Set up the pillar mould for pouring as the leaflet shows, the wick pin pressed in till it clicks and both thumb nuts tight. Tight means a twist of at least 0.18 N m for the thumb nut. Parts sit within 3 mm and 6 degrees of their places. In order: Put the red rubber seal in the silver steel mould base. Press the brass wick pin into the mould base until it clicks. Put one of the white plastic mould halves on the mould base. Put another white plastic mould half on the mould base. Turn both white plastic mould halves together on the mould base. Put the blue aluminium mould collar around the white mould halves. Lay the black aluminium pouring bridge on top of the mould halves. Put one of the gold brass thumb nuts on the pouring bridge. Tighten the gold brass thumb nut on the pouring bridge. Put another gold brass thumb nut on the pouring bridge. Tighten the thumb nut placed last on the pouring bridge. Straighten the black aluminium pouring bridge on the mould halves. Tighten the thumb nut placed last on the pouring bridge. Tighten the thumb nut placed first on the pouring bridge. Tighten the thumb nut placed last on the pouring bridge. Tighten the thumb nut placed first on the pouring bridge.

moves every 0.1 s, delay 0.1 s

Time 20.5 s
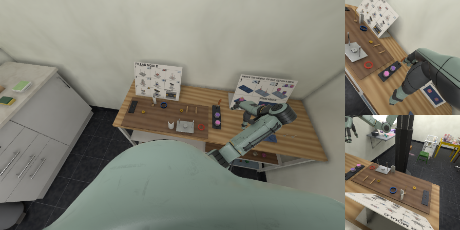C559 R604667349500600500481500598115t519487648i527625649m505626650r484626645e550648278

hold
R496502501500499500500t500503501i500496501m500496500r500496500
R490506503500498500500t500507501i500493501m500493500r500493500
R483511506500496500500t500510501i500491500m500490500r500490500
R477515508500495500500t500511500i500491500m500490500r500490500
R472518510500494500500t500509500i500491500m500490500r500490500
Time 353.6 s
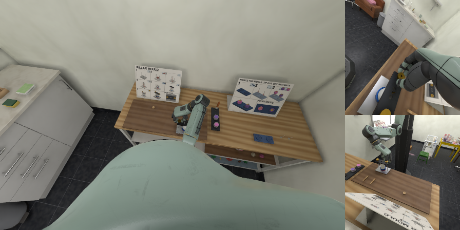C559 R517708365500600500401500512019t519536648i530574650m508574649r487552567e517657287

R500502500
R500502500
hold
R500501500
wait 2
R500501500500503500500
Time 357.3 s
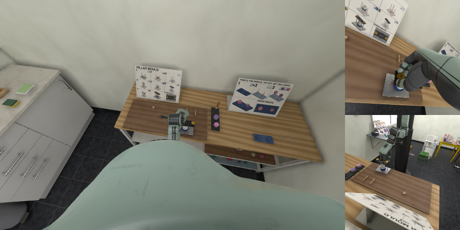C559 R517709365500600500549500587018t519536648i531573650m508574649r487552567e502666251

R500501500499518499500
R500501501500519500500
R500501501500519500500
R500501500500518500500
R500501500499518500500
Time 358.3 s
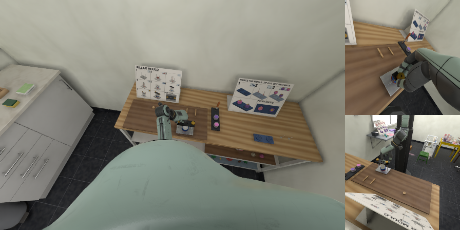C559 R518709365501600501594499533018t519536648i531573650m508573649r487552567e500664266

R501501500499519500500
R500501500500519500500m500495498
R500501500500518500500
R500501500499517501500
R500501500499515501500
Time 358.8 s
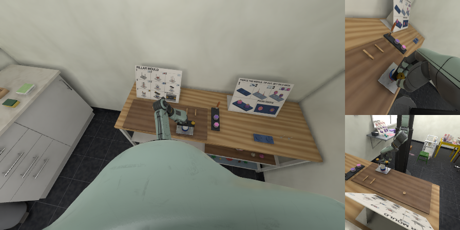C559 R517709365501600501600499498019t519535648i531573650m508573649r487552567e498662276

R500500500499511500500
R500500500500507500500
R500500500500504500500
hold
hold
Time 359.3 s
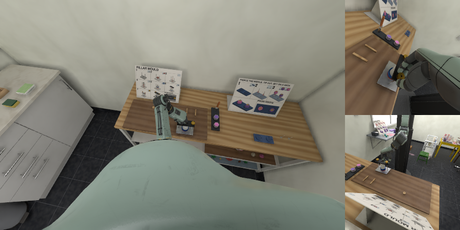C559 R517709365500600500598500479019t519535648i531573650m509573649r487552567e497660282

R500501500t502511497i499494498m500496499
Rt501504499i500498499m500499499
Rt500499500i500501500m500501500
hold
Rt500499500i500501500m500501500
Rt500499500i500501500m500501500
R500500500t500497500i500503500m500503500
Rt500495500i499507500m500507500r500498504
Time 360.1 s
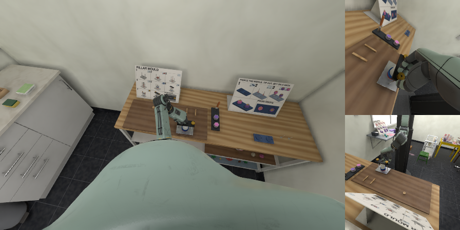C559 R517709365500600500598500479023t519533648i531575650m509575649r487552567e497660282

Rr500497507
Rt501499500i500504500r500497508
Rr500499507
R500500500500497500500r500500505
R500500500500494500500
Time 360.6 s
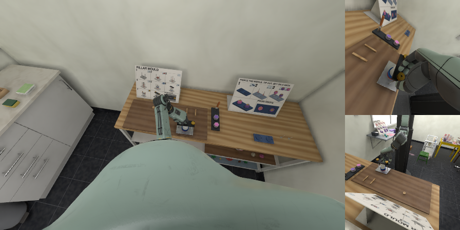C559 R517709365500600500598500479034t519529648i531582650m509582649r487548577e497660282

R500500499500490500500r500500502
R500499499500486500500
R500499500500483500500
R500500500500481500500
R500500500501481500500
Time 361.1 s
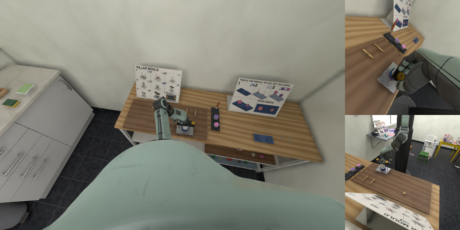C559 R517709365500600499600500505033t519530648i531582650m509582649r487549579e498662276

R500500500501481500500
R500501499500481500500
R500501499500481500500
R500500500501481500500
R500500500501481500500
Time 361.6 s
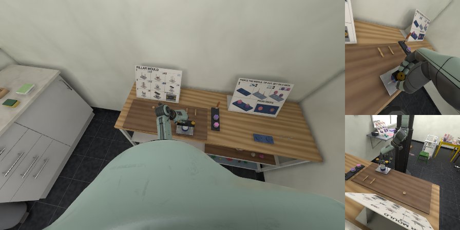C559 R517709365501600499591500541033t520530648i531582650m509582649r487549579e500664265

R500500500500481500500
R500500500500481500500
R500500499500481500500
R501500499501481500500
R500500499501481501500
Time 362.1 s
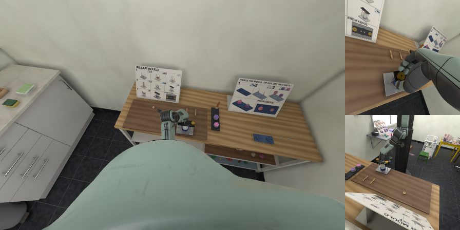C559 R517709365501600499570500571033t520530648i531582650m509582649r487549579e501666256

R500499500500481501500
R500500500500481500500
R500500500500481500500
R500500500500481500500
R501500500501481500500
